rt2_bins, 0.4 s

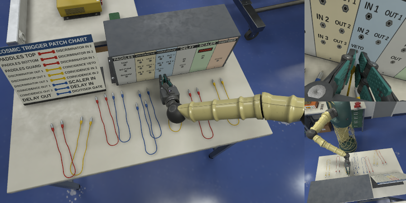R 951 -494 98, 82 -46 -34, -49 -87 0, 10. Camera 594 -68 989, 31 -31 -90, -67 -74 2

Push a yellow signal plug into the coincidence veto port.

0 150 115 128 128 128 128 255
